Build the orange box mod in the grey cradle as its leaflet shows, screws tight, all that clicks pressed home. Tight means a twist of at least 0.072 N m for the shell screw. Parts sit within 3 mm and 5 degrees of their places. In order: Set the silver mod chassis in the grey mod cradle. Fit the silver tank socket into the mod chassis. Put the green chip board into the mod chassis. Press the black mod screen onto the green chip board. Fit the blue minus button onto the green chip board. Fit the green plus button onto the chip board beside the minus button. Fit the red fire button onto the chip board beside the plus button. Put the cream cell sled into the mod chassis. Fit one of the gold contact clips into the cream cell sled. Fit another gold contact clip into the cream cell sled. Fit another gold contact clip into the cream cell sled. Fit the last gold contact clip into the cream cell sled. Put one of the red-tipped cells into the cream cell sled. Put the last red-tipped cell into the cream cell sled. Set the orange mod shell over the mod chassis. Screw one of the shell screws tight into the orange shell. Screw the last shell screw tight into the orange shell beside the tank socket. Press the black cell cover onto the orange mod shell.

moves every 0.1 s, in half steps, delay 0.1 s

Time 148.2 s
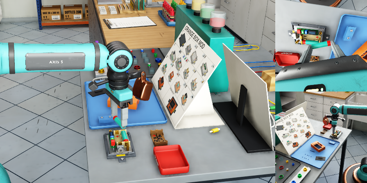C528 R483679526500600501458500591063

R497522455497534500500
R497520478498518499500
R497512490
hold
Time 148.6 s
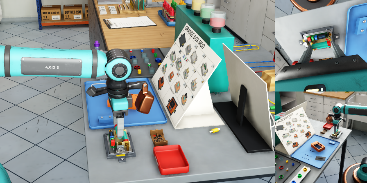C528 R483682517500600500482500598063

hold
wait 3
R498498503
hold
hold
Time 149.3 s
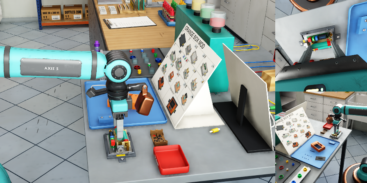C528 R483682517500600500483500599063

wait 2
R497500500
R497504500
R497512500
R497520500
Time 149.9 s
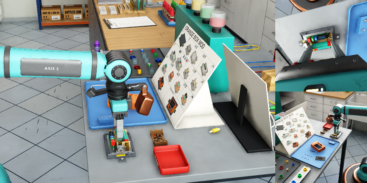C528 R483683518500600500483500599063

R498522499
R498520499
R498512499
hold
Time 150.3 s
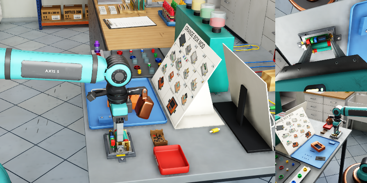C528 R483686518500600500483500599063

hold
hold
hold
R497498500500500500510
R497498500500500500506
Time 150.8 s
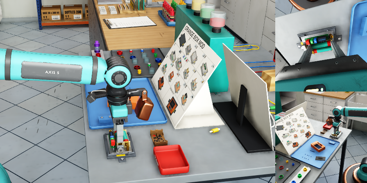C528 R483687518500600500483500599064

hold
hold
hold
hold
R498474503500496500500
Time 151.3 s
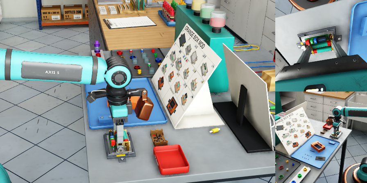C528 R483687518500600500483500599069

R499452512500488500514
R500446530500468500500
R502462547500446500500
R502480562500428500500
